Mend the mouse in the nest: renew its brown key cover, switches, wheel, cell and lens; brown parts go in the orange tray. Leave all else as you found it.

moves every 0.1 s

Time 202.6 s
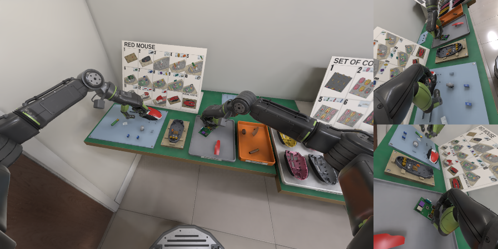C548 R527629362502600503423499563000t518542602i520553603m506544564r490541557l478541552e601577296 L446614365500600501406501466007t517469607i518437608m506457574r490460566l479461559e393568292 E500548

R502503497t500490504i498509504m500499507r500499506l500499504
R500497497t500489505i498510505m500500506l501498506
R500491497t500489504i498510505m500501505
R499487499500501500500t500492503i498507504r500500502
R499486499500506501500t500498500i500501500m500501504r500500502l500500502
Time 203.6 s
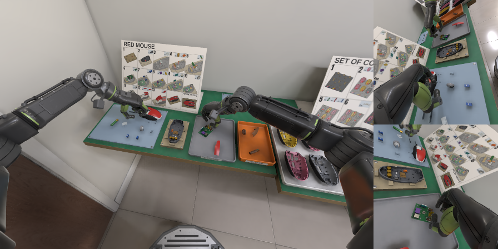C548 R526624361500600497443502582007t518531607i518563608m506544574r490540566l479539560e600575296 L446614364500600501406500466007t517469607i518437608m506457574r490460566l479461559e392567290 E500548

R500499500498518503500e497500502
R500500500498518502500
R499499500498518502500
R499499499497518502500
R500499499497518502500
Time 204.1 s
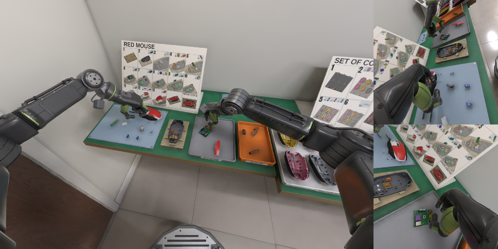C548 R525624362494600494474504596006t517532607i518563608m506544575r490540566l479539560e598577297 L446614364500600501406501466007t517469607i518437608m506457574r490460566l479461559e392567290 E500548

R500499500498518502500
R499500500498519502500
R500500500497519502500
R500499500497518502500
R500499500498518502500
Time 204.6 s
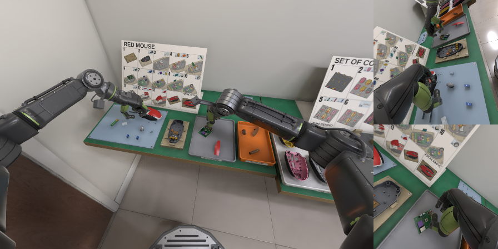C548 R525624362488599493508508599006t517532607i518563608m506544575r490540566l479539560e594579299 L446614364500600501406501466007t517469607i518437608m506457574r490460566l479461559e392567290 E500548

R499500499498518502500
R500501499497518502500e489501506
R500501500497518502500
R500502500498517502500
R500505499499512502500
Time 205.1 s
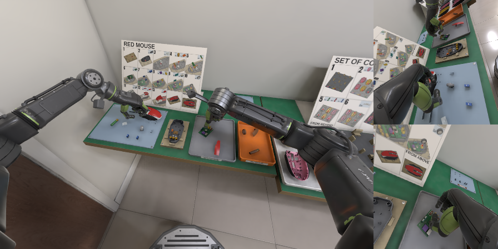C548 R524624362482598494540513591006t517532607i518563608m506544575r490540566l479539560e588580301 L446614364500600501406501466007t517469607i518437608m506457574r490460566l479461559e392567290 E500548

R501509499499507501500
R501507499
R500502499500501500500
hold
hold
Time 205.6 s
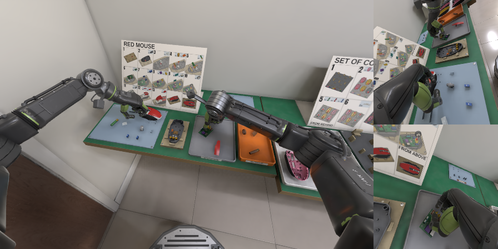C548 R524627362481598494546514588007t517532607i518563608m506544575r490540566l479539560e587582301 L446614364500600501406501466007t517469607i518437608m506457574r490460566l479461559e392567290 E500548

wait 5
R501502499500501500500
R501506499501502500500
R501507499
R501506499
R501503499
